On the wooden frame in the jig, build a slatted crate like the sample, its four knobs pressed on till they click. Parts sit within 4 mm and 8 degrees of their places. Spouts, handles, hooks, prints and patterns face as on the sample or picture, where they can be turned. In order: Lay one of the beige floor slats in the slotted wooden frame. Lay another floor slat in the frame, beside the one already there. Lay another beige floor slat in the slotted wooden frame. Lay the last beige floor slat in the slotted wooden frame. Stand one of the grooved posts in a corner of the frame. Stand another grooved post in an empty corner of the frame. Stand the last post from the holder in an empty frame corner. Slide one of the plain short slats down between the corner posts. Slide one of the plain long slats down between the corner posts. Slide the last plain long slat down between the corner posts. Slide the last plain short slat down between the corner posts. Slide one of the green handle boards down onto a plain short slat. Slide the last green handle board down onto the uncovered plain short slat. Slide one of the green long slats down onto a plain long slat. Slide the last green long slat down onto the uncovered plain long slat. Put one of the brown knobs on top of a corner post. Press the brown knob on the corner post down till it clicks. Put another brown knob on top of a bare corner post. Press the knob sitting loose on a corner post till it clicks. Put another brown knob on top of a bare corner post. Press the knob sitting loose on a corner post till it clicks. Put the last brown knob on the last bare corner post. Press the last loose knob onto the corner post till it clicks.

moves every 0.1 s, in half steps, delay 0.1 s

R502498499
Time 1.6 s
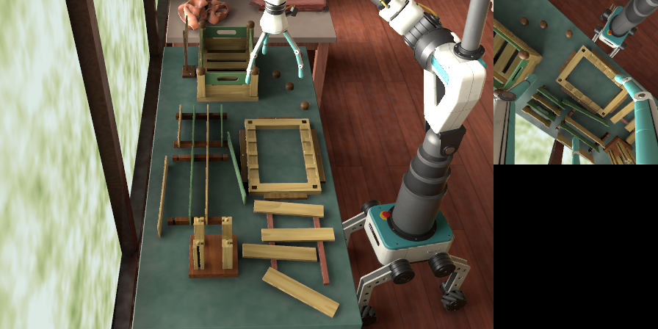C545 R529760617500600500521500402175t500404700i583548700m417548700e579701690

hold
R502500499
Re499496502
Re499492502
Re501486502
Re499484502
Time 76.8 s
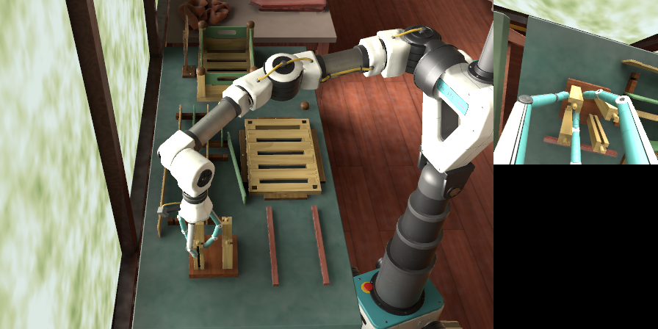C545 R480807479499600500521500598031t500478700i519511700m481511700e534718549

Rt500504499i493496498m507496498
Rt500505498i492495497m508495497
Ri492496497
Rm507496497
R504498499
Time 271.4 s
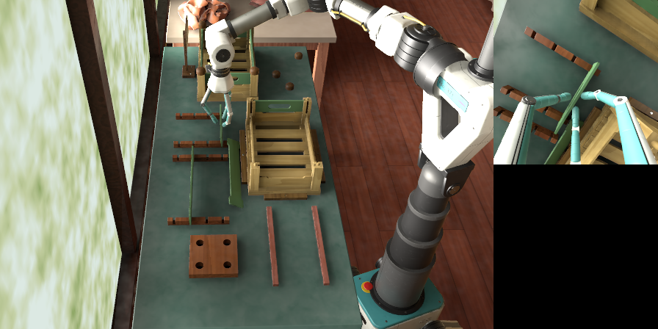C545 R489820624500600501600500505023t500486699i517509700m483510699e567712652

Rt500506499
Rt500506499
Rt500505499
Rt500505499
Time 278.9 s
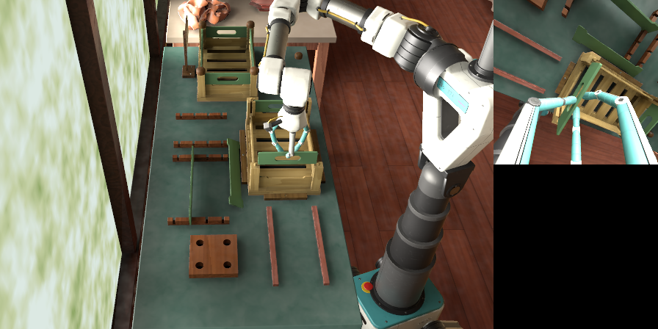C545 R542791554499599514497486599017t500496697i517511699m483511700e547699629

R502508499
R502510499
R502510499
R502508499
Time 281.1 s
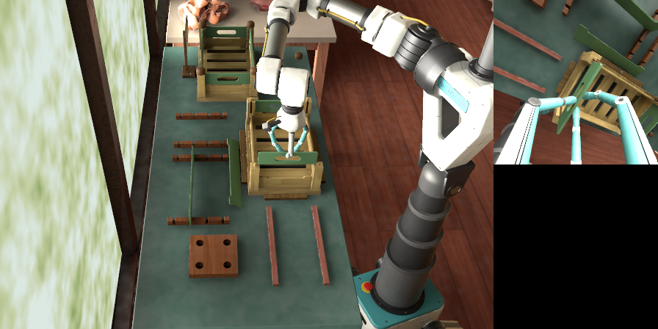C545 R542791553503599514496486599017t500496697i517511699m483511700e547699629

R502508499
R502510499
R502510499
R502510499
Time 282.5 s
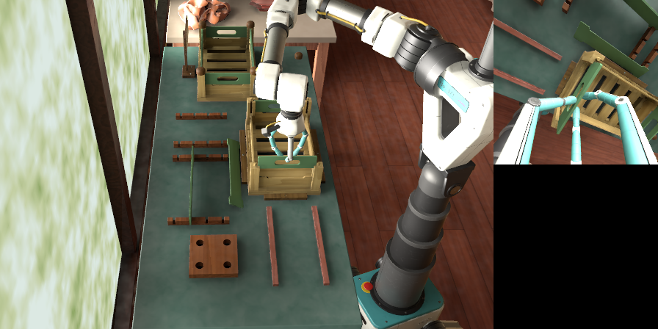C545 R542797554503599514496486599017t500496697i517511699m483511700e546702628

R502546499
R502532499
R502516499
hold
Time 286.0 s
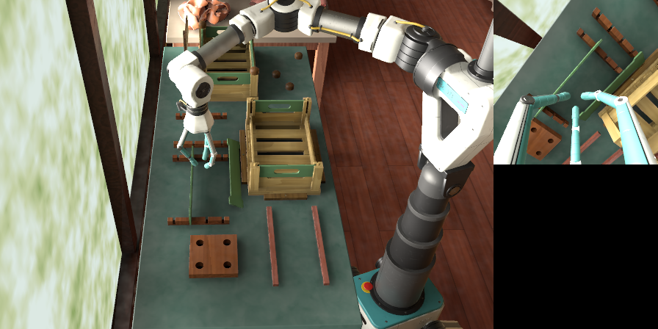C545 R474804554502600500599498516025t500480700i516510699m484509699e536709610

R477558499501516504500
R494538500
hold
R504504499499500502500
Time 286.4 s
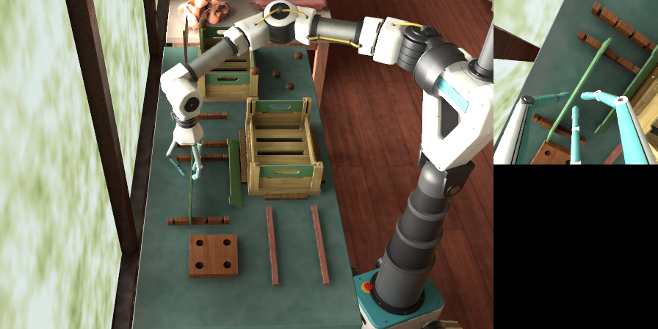C545 R469814554501600501600499505025t500480700i516510699m484509699e535713607

hold
R502498499
hold
hold
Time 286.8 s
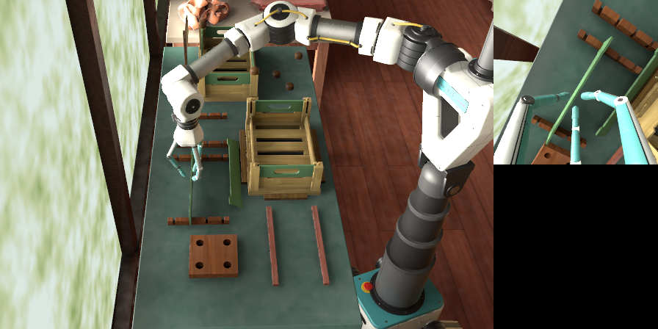C545 R469814554500600500600500506025t500480700i516510699m484509699e535713607

R505506497
R505518497
R505530497
R503534497
R502530499
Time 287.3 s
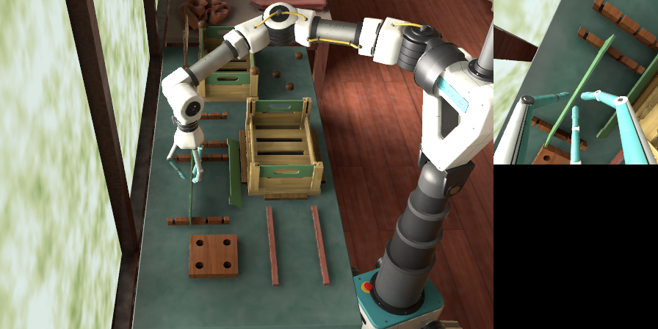C545 R469817554500600500600500506025t500480700i516510699m484509699e535714607

R502522499
hold
R502502499
hold
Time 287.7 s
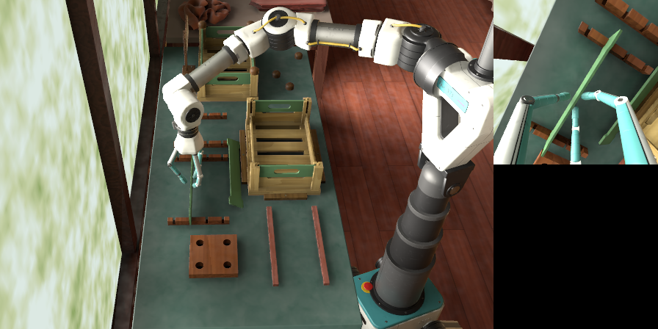C545 R469822553500600500600500506025t500480700i516510699m484509699e535717606

hold
Rt500507498
hold
hold
Rt500505499
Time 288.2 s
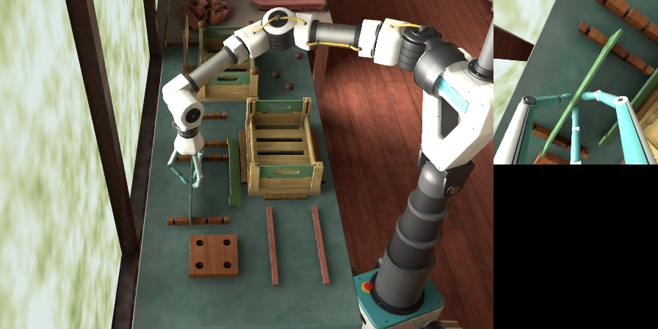C545 R469822553500600500600500506021t500487698i516510699m484509699e535717606

hold
Rt500504499
Rt500504499
Rt500504500
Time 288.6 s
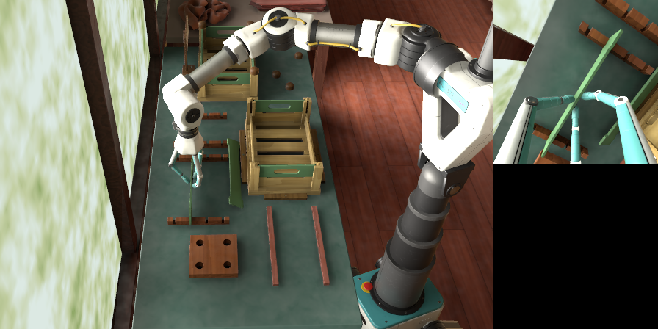C545 R469822553500600500600500506018t500492697i516510699m484509699e535717606

Rt500504500
hold
Rt500504499
Rt500504499
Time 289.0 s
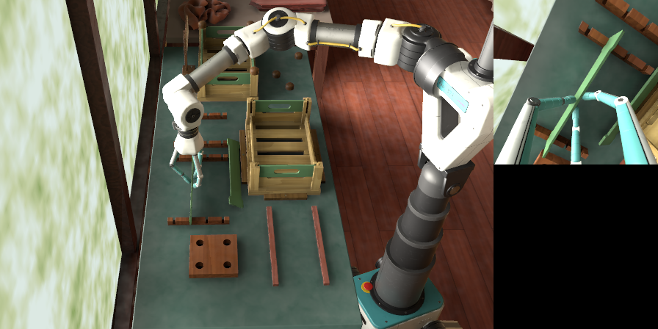C545 R469822553500600500600500506017t500495697i516511699m484510699e535717606

hold
Rt500503500i500498500
R504492499t500502500m500498500
R504480499
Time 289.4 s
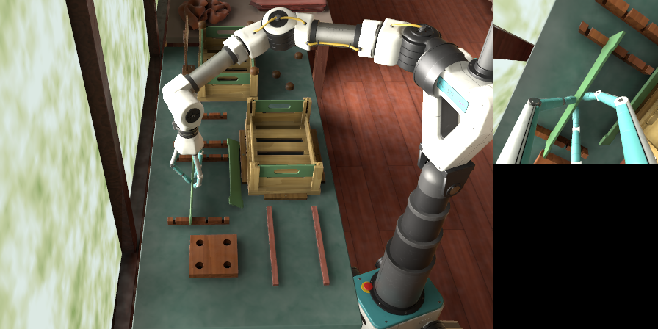C545 R469822553500600500600500506017t500496698i516511700m483511699e535717606

R504464499
R504446499
R511424503
R529400509501500498500
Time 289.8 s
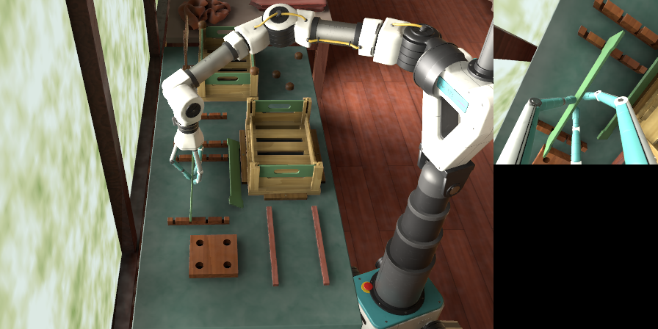C545 R469816554500600500600500506017t500495698i516511700m483511700e535715607

R553384520
R583384535499500496500
R609400547500500494500e551450596
R628418555
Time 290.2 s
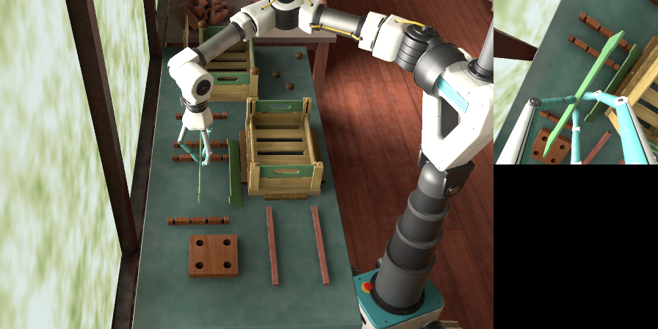C545 R478799557501600500600499506017t500495698i516511700m483511700e539706616

R637438558502500492500
R645454560502500492500
R648466563501500490500
R650476564
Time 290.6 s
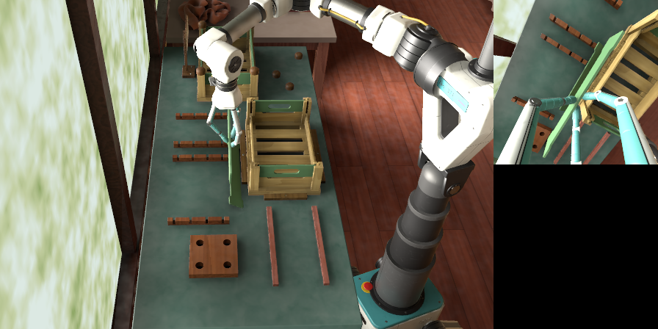C545 R504788569504600501600496506017t500495698i516511700m483511700e554701639

R652482564500502492500
R650488564500502492500
R651490562501502490500
R651494562501500490500
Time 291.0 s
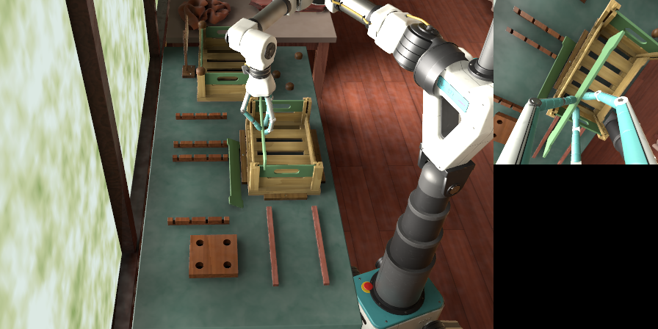C545 R526786578507600500600493505017t500495698i516511700m483511700e566705651

R649500561
R643504559502500492500e625554562
R630512555502500492500e622558553
R610520545e608554538
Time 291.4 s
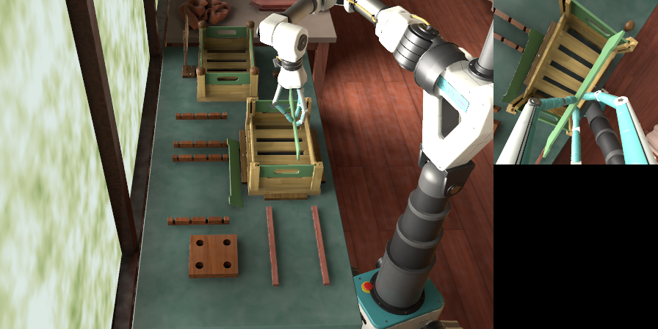C545 R550786589511599501599489505017t500495698i516511700m483511700e585712663

R580526532500500494500
R553530518
R529524509
hold
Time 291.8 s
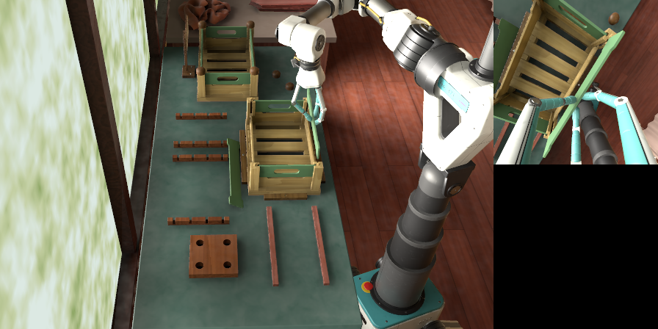C545 R564791595514599500599486505017t500495698i516511700m483511700e601720669

R504504499
R502500499
hold
hold
R502500499501500504500
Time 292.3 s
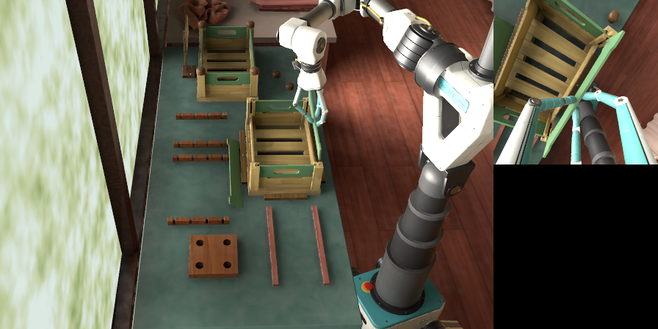C545 R564792595514599501599486505017t500495698i516511700m483511700e601720669

R503500497500500508500
R505500497502500509500
R505500497500500506500
R503502497501500504500
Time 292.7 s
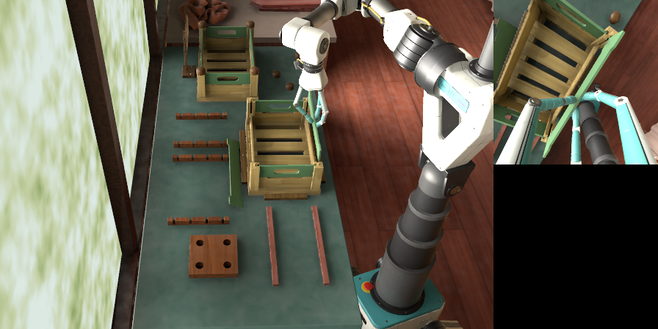C545 R564792595510599501599490505017t500495698i516511700m483511700e603720669

R501506496
R501508498
R502508499
R502510499
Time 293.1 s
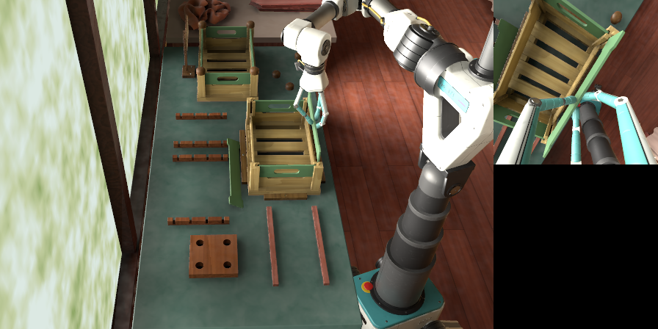C545 R564794595509600501599491505017t500495698i516511700m483511700e603720669

R502510499
R503508497
hold
hold
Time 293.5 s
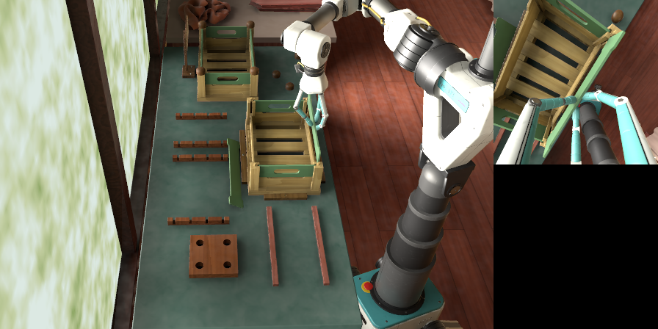C545 R564796595509600501599491505017t500495698i516511700m483511700e603720669

hold
R502512499
R502526499
R502544499
R502552499
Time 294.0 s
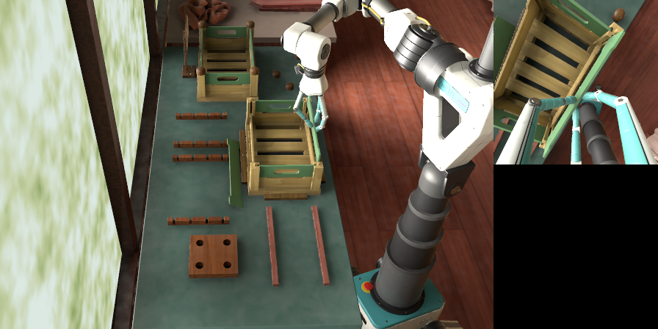C545 R564798595509600501599491505017t500495698i516511700m483511700e603720669

R502546499
R502532499
hold
hold
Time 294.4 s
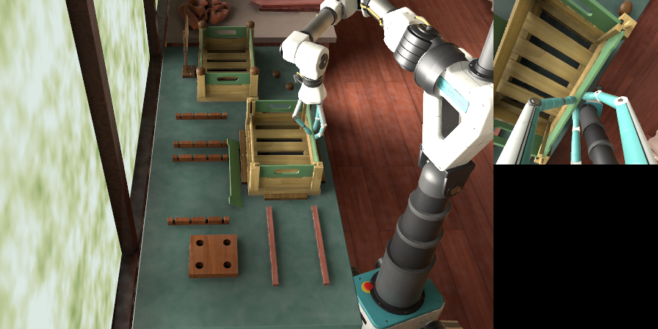C545 R564806595509600501599491505017t500495698i516511700m483511700e602719669

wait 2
R505498497t500501500i500499500m500499500
Rt500501500i500501500m500501500
R506496500t500499500i501501500m499501500
Rt500498500i502501500m498501500
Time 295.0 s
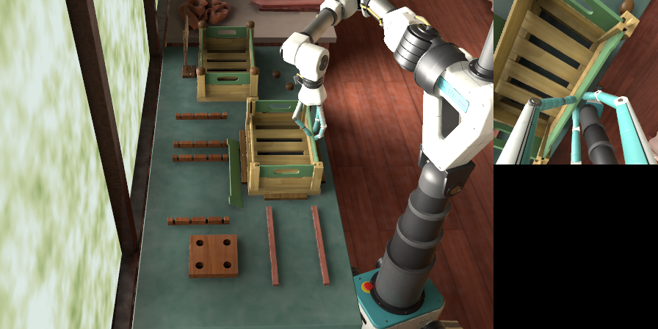C545 R564806595509600501599491505017t500495698i517511700m483511700e602719669

R504498499t500498500i503501500m497501500
Rt500498500i503501500m497501500
Rt500487500i505502500m495502500
Rt500485501i503501500m497501500
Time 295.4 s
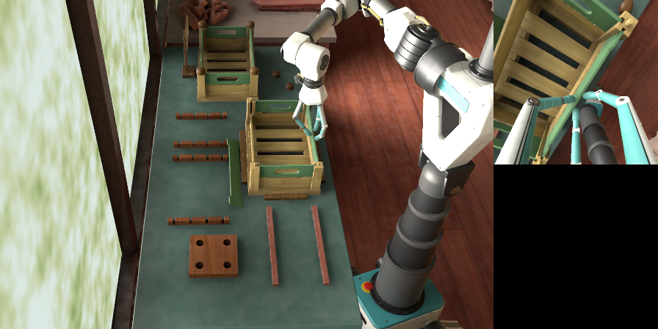C545 R565806595509600501599491505024t500491698i520513700m480512700e602719669

Rt500489501i501500500m499500500
Ri498498500m502498500
R502490499i497498500m503498500e514510502
R504478499e518510503
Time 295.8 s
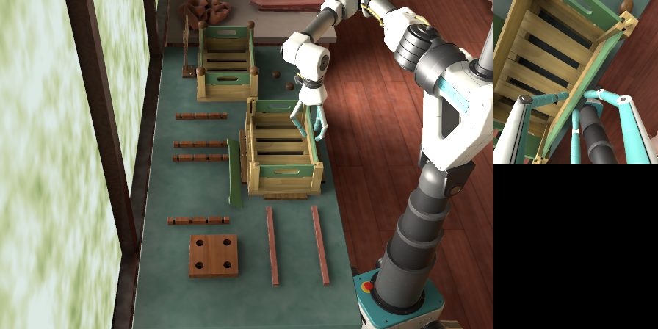C545 R565806595509600501599491505036t500478699i522513700m478513700e602719669

R502462499e518508503
R499448496502502501500e510508503
R467448484505514497500
R424462469512534495500
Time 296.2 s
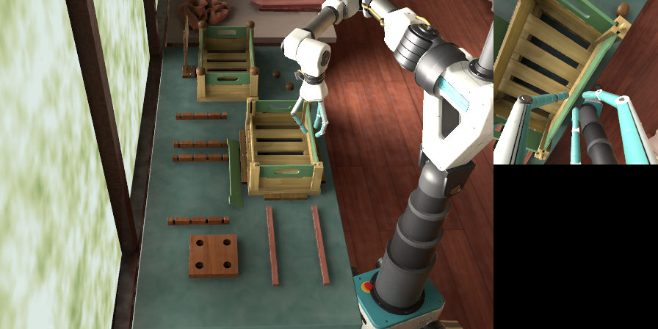C545 R564800595509600501600491504032t500478699i519511700m481511700e602720669

R380484456519550491500
R353506446522560488500
R344520443523564486500
R344528443522566483500e339454381
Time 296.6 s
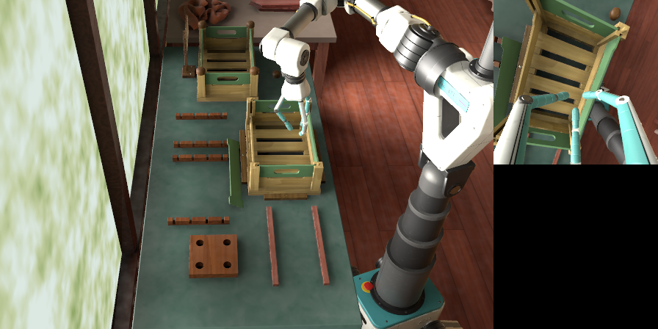C545 R549797590515599507597487480032t500478699i519511700m481511700e580712661

R344534443520566483500e355470371
R345540447518566482500e372490368
R348548450514564481500e390516365
R357556455511562483500e403540365
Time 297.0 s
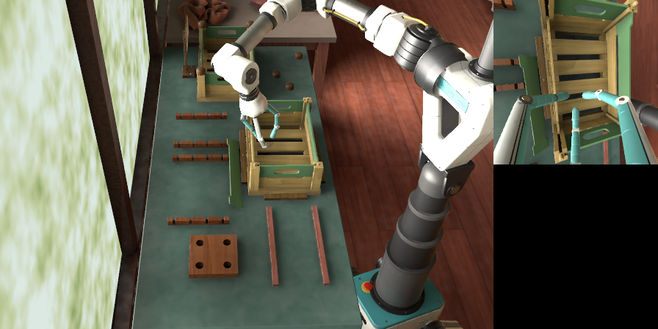C545 R523803581530595511581481444032t500478699i519511700m481511700e554706639

R378564461508552486500e423552375
R405568470505542489500
R437562479504526493500
R467552490502516499500
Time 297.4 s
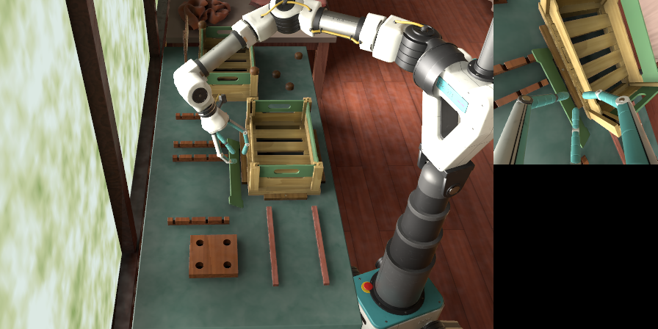C545 R501815572543590504554478419032t500478699i519511700m481511700e538715614

R487534496
R498516499499502502500
hold
hold
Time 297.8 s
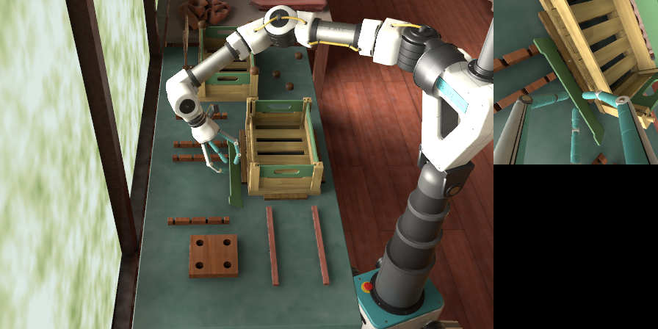C545 R497821572544590503550478416032t500478699i519511700m481511700e537718611

R504498499
hold
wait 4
R504504501
R502512501
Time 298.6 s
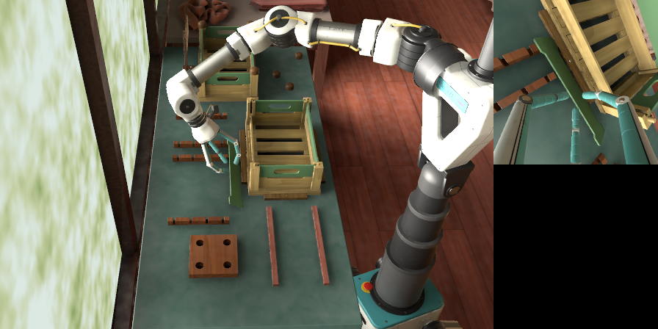C545 R497821572544590503550478417032t500478699i519511700m481511700e537718611

R502520501
R502524499
R506524500
R510522501
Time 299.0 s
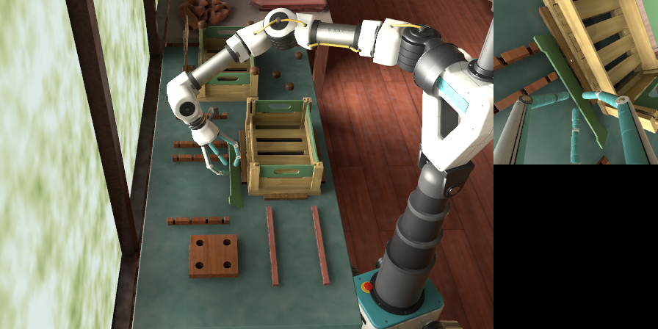C545 R497824572544590503550478417032t500478699i519511700m481511700e537720610

R515518500
R519510499
R519502499
R521496500
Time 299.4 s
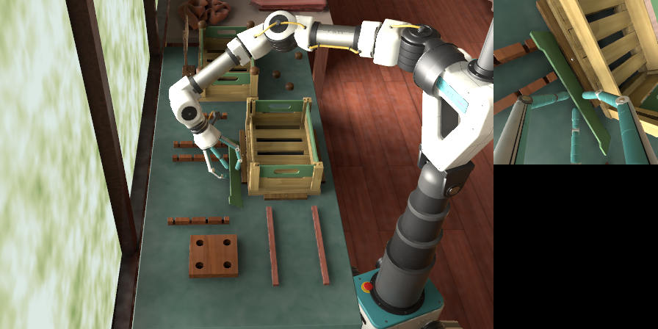C545 R499828572544590503550478417032t500478699i519511700m481511700e537722611

R520490502
R518488501
R516486501
R515488498
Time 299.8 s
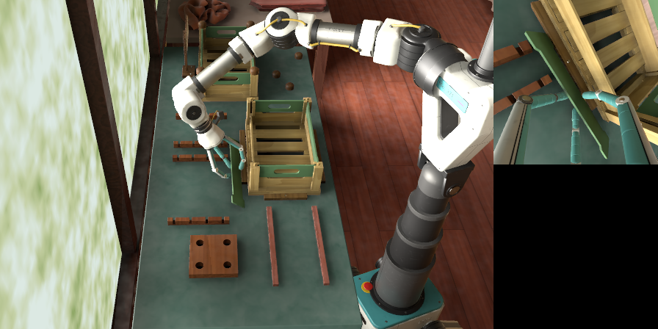C545 R502827572544590503551478417032t500478699i519511700m481511700e538721613

R513490500
R511492499
R506492500
R504494499
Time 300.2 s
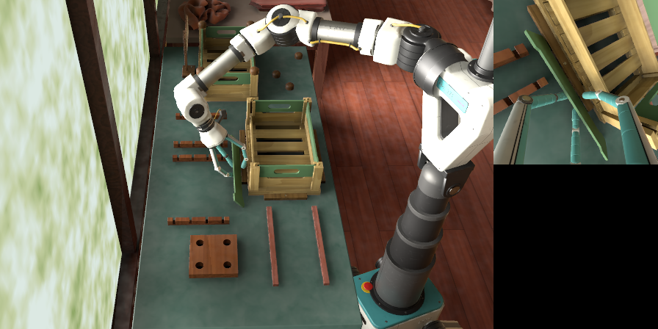C545 R503826572544590503550478417032t500478699i519511700m481511700e538719615

hold
hold
Ri497498501
Ri494496498
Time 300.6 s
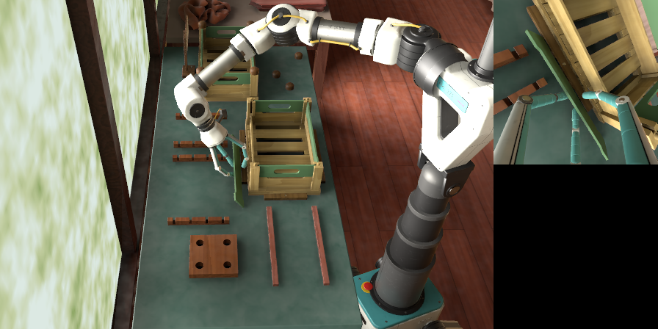C545 R504825572544590503550478417032t500478699i519511700m481511700e539719615

Ri494496498
Ri493496498
Ri493496498
Ri494496498
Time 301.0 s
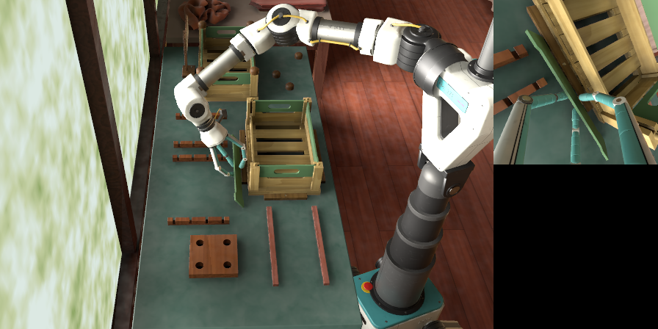C545 R504825572544590503550478417025t500478699i510506698m481511700e539719615

Ri494496498
Ri494496497
Ri494497497
Ri494497497
